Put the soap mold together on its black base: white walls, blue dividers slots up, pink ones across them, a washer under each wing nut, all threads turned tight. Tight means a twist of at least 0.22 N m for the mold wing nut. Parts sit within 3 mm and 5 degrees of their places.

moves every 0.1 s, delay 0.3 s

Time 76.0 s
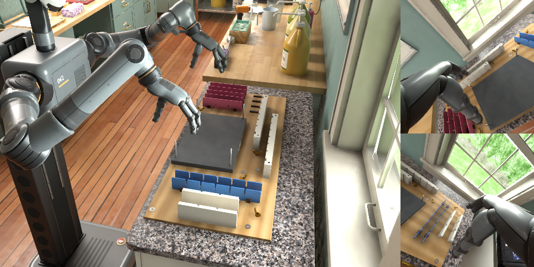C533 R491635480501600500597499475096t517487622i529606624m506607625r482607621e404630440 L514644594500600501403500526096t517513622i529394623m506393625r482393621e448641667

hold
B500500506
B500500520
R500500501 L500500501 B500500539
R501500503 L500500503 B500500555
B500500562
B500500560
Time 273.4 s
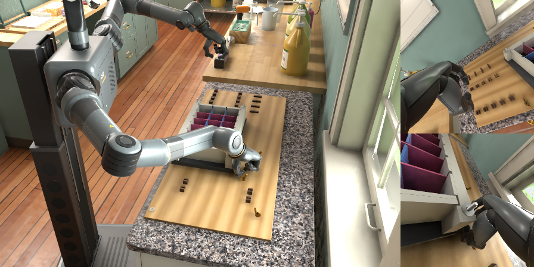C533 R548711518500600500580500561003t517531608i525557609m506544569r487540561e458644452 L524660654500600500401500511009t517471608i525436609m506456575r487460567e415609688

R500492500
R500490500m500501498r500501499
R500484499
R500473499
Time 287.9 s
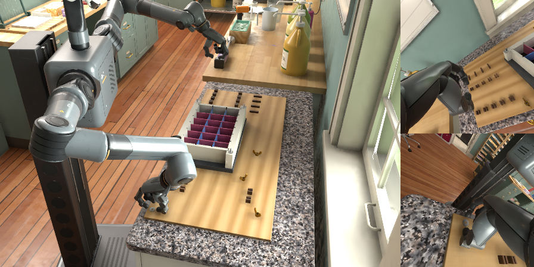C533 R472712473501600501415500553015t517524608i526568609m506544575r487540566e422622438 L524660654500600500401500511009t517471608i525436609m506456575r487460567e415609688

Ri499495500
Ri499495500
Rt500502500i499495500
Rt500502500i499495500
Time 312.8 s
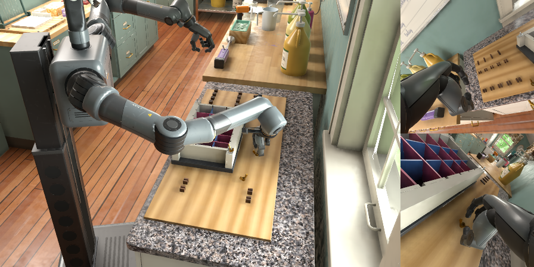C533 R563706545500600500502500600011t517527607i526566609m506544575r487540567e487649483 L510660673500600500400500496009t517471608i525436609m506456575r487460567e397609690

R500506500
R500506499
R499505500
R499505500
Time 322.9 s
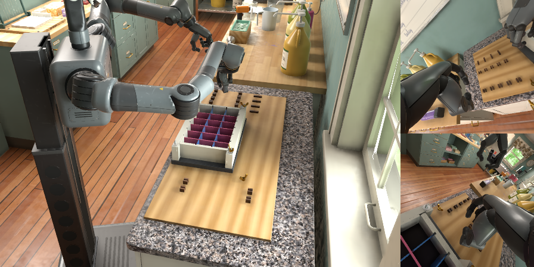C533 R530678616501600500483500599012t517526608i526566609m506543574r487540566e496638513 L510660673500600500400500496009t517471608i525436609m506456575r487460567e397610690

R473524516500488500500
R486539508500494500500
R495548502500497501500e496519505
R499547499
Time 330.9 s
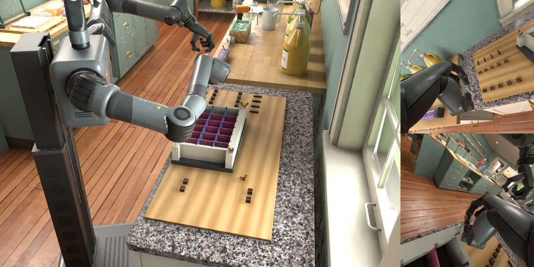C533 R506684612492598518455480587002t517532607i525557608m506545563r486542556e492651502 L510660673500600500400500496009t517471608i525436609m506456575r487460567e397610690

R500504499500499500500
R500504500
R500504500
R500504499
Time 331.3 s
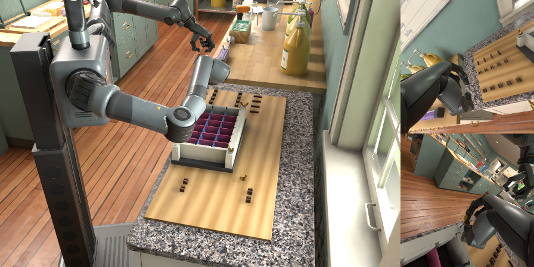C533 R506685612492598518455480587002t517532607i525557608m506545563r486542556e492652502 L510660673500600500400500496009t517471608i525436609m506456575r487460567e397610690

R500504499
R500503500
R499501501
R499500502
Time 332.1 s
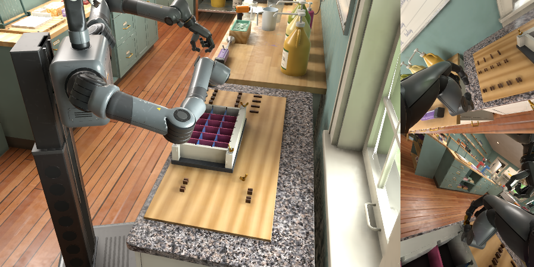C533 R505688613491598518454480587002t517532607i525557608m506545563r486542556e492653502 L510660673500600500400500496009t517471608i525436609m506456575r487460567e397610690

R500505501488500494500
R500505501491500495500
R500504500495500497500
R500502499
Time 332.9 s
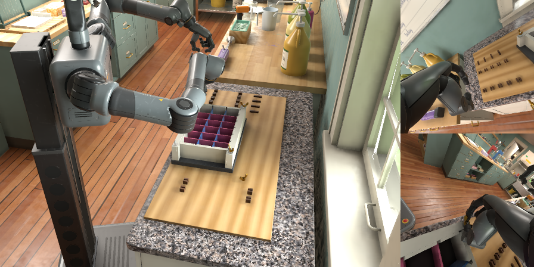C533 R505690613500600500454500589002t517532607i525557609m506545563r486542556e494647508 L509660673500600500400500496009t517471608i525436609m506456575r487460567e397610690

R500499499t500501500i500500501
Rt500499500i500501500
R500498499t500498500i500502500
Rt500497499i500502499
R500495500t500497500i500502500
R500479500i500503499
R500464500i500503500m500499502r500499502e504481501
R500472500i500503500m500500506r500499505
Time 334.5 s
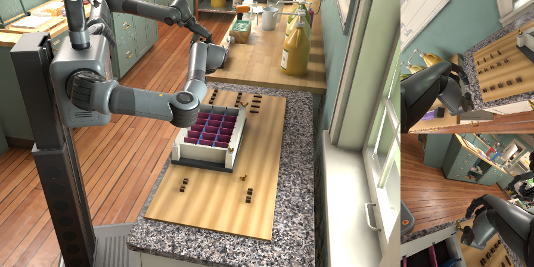C533 R505679612500600500454500589008t517529607i526564609m506543574r487540566e495642508 L510660673500600500400500496009t517471608i525436609m506456575r487460567e396610690

B448500500
B453500500
B465500499
B480500499
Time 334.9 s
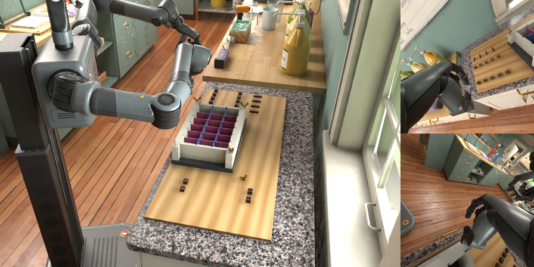C533 R488679610500600500454500589008t517529607i526564609m506543574r487540566e480642506 L492660670500600500400500496009t517471608i525436609m506456575r487460567e382610688

hold
hold
hold
hold
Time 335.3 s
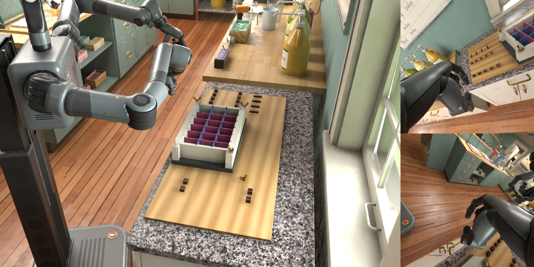C533 R474679608501600500454500589008t517529607i526564609m506543574r487540566e465642503 L478659668500600500400500496009t517471608i525436609m506456575r487460567e366610686

hold
R507499487500508500500t500498500i500502500
R518500474500516500500
R526500463500522500500
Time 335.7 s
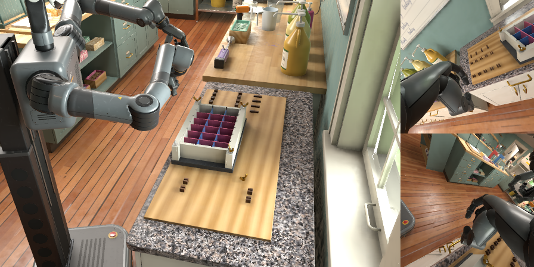C533 R476679608500600500454500589008t517529607i526564609m506543574r487540566e465642503 L480660668500600500400500496009t517471608i525436609m506456575r487460567e367610686

R528499458500524500500
R528499457500526500500
R527499458500526500500
R528499458500526500500e484491464
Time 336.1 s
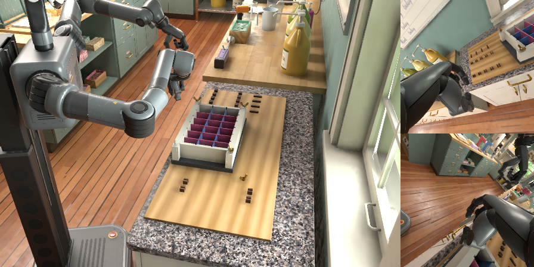C533 R484679596500600500477500597011t517527607i526566609m506543574r487540566e463642493 L480660668500600500400500496009t517471608i525436609m506456575r487460567e367610686

R529499457500526500500
R529499457500526500500
R528499457499526500500
R529499457499527500500
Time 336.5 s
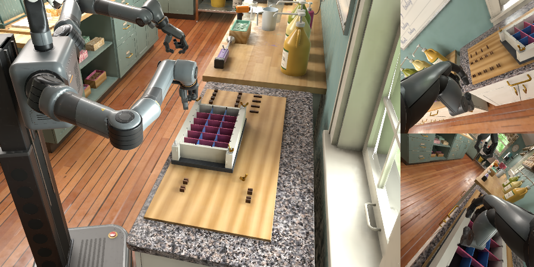C533 R496678578500600500516500599011t517527607i526566609m506543574r487540566e457640475 L480660668500600500400500496009t517471608i525436609m506456575r487460567e367610686

R528499458500526500500
R529499457500526500500
R529499457499526499500
R528500457499526500500
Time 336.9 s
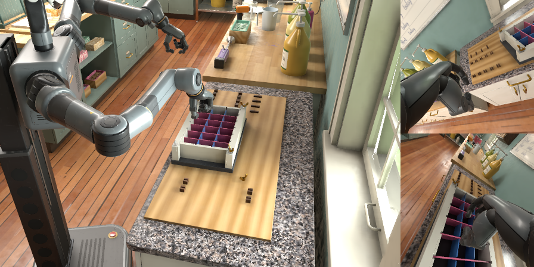C533 R509678560500600500553500585011t517527607i526566609m506543574r487540566e450637464 L480660668500600500400500496009t517471608i525436609m506456575r487460567e367610686

R529500457500526500500e491495491
R529499458500526500500e494495494
R528499457499526499500e496497496
R528499458499526499500e498498498
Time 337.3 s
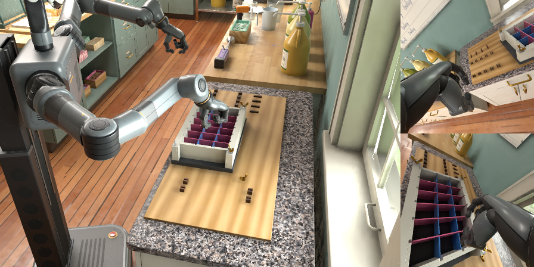C533 R521677541500600500581500559011t517527607i526566609m506543574r487540566e444636458 L480660668500600500400500496009t517471608i525436609m506456575r487460567e367610686

R529500458500526500500
R528501458500526500500
R527505460499525500500
R520521470499518499500
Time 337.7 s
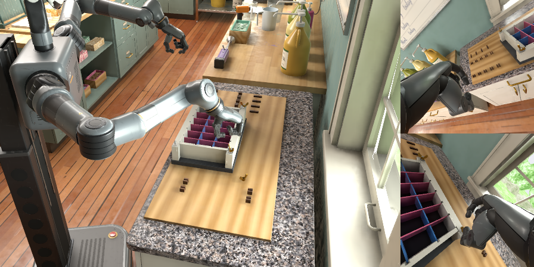C533 R534677523500600501597500523011t517527607i526566609m506543574r487540566e443634456 L480660668500600500400500496009t517471608i525436609m506456575r487460567e367610686

R511538485499510499500
R504549494
R500550499500501500500
R499541500
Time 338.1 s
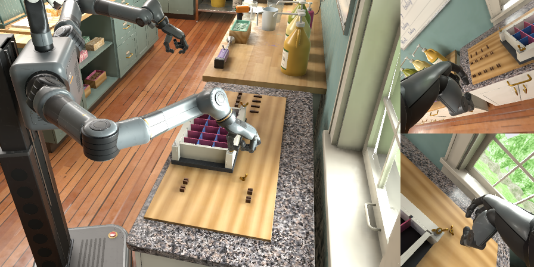C533 R544683509500600501600500492011t517527607i526566609m506543574r487540566e444636458 L480660668500600500400500496009t517471608i525436609m506456575r487460567e367610686

R499528500e499510502
R499514501e500502501
hold
hold
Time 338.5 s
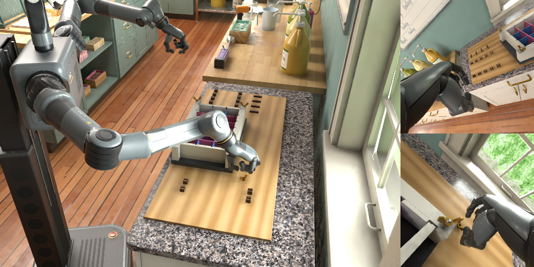C533 R545702508500600500599500490011t517527607i526566609m506543574r487540566e444645459 L480660668500600500400500496009t517471608i525436609m506456575r487460567e367610686

hold
hold
hold
hold
R501501500
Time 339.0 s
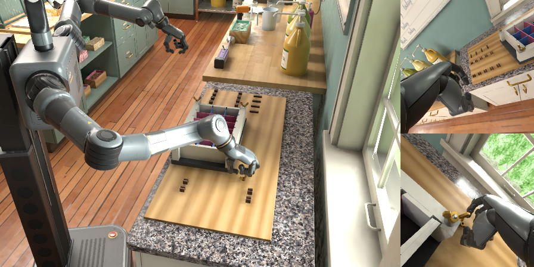C533 R545704508500600500600500490011t517527607i526566609m506543574r487540566e444645459 L480660668500600500400500496009t517471608i525436609m506456575r487460567e367610686

R502502499
R502503499
R502504500
R502504500501500500500
R502504499
R502504499
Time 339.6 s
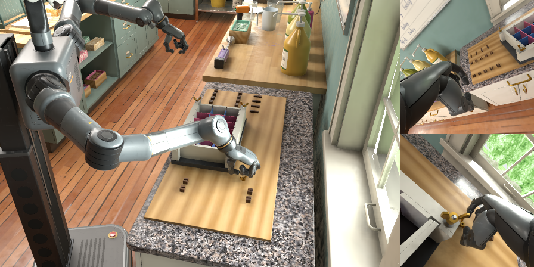C533 R545705508500600500600500490011t517527607i526566609m506543574r487540566e445646460 L480660668500600500400500496009t517471608i525436609m506456575r487460567e367610686

R501505500
R500505501
R500506500
R500499500t501500501
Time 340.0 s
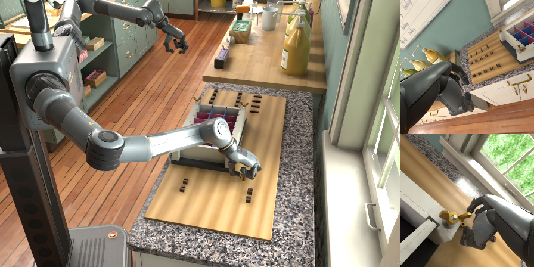C533 R546706507500600501600500490011t517527607i526566609m506543574r487540566e445647460 L480660668500600500400500496009t517471608i525436609m506456575r487460567e367610686

hold
hold
hold
hold
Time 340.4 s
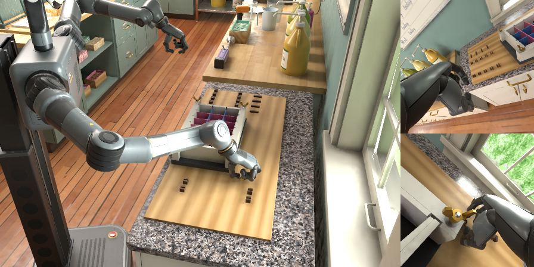C533 R546708508500600501600500490011t517527607i526566609m506543574r487540566e445647461 L480660668500600500400500496009t517471608i525436609m506456575r487460567e367610686

R500500500
R500502499
R500504499
R500504500
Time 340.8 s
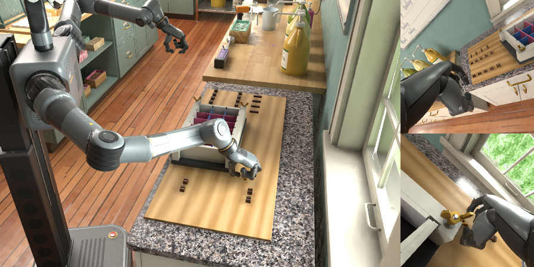C533 R546707507500600501600500490011t517527608i526566609m506543574r487540566e445647461 L480660668500600500400500496009t517471608i525436609m506456575r487460567e367610686

hold
hold
hold
R500501499
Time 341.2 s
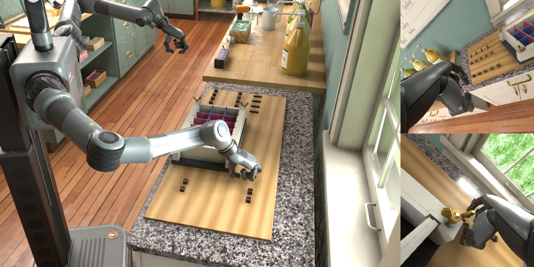C533 R546708507500600501600500490011t517527608i526566609m506543574r487540566e445648461 L480660668500600500400500496009t517471608i525436609m506456575r487460567e367610686

R500503499
R500504500
hold
hold
hold
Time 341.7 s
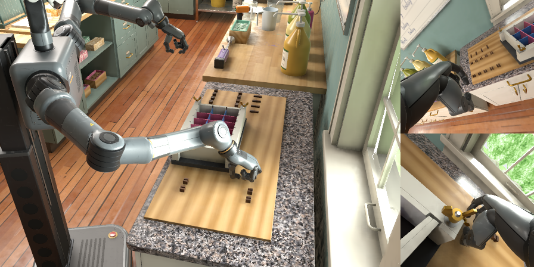C533 R546709507500600501600500490011t517527608i526566609m506543574r487540566e445648461 L480660668500600500400500496009t517471608i525436609m506456575r487460567e367610686

R499501500
R499504500
R500504500
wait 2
R500500500
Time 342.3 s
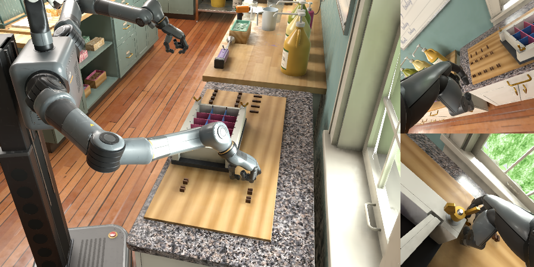C533 R546710507500600501600500490011t517527608i526566609m506543574r487540566e445649461 L480660668500600500400500496009t517471608i525436609m506456575r487460567e367610686

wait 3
R498494501
R494482502
R492477501500500499500
R495485500
hold
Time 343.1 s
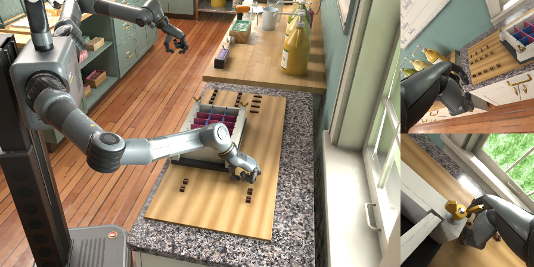C533 R546710507500600501600500490011t517527608i526566609m506543574r487540566e445649461 L480660668500600500400500496009t517471608i525436609m506456575r487460567e367610686

hold
hold
hold
hold
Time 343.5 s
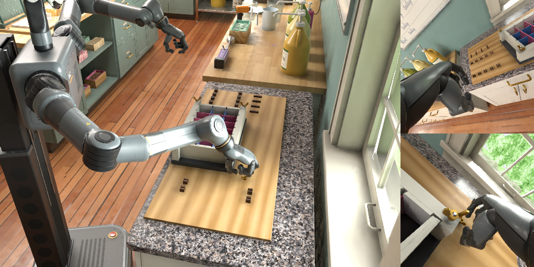C533 R544704508501600501600499490011t517527608i526566609m506543574r487540566e444646459 L480660668500600500400500496009t517471608i525436609m506456575r487460567e367610686

hold
hold
hold
R495489501
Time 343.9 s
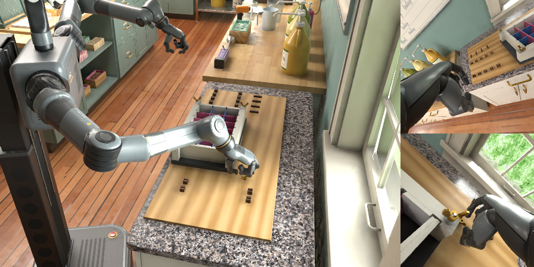C533 R544704508501600501600499490011t517527608i526566609m506543574r487540566e444646459 L480660668500600500400500496009t517471608i525436609m506456575r487460567e367610686

R490476501
R487465501
R485462501
R488468502e495482493
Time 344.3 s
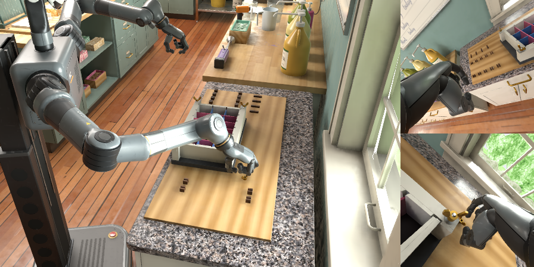C533 R543701508501600501600499490011t517527608i526566609m506543574r487540566e443645458 L480660668500600500400500496009t517471608i525436609m506456575r487460567e367610686

R492478501
R496490500
hold
R500499500
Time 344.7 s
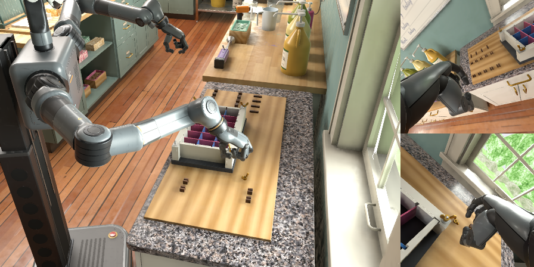C533 R537687509502600501600498490011t517527608i526566609m506543574r487540566e440638454 L480659668500600500400500496009t517471608i525436609m506456575r487460567e367610686

hold
hold
hold
hold
